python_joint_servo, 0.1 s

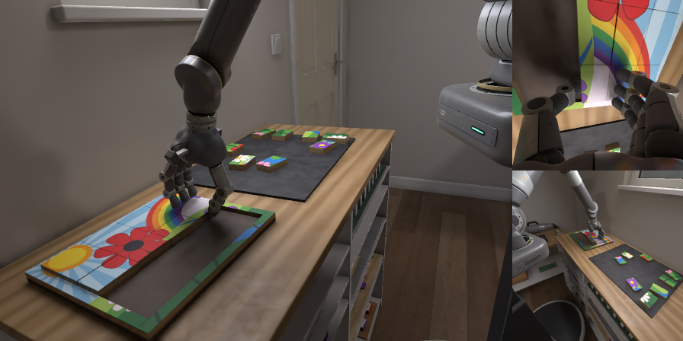R joints -9 44 -17 103 11 27 1, 655 -69 52, 19 -9 -98, 88 -43 21, 59, tips 0 -42 176, 30 40 178, 0 40 178, -30 40 178. Torso joints 845. Base. Camera 448 625 385, 10 -93 -36, -99 -7 -8
arm.servo_j([-0.155, 0.771, -0.299, 1.806, 0.200, 0.470, 0.010])
arm.gripper.move(0.059)
arm.move_thumb(0.000, -0.042, 0.176)
arm.move_index(0.030, 0.040, 0.178)
arm.move_middle(0.000, 0.040, 0.178)
arm.move_ring(-0.030, 0.040, 0.178)
torso.move(0.845)
base.move(0.000, 0.000, 0.000)

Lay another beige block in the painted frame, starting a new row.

arm.servo_j([-0.177, 0.738, -0.328, 1.810, 0.184, 0.511, 0.028])
arm.gripper.move(0.060)
arm.move_index(0.030, 0.041, 0.178)
arm.move_middle(0.000, 0.041, 0.178)
arm.move_ring(-0.030, 0.041, 0.178)
